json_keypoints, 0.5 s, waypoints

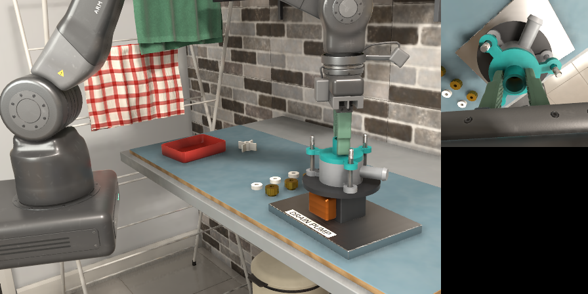R 573 -189 156, 0 0 -100, -23 -97 0, 29. Camera 257 -953 408, 13 95 -29, 99 -16 -6
{"arm": {"points": [573.1, -189.3, 276.2, 578.4, -165.2, 156.2, 567.1, -212.6, 156.1]}}

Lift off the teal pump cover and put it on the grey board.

{"arm": {"points": [571.9, -189.0, 276.4, 574.8, -179.0, 156.5, 570.1, -198.5, 156.4]}}
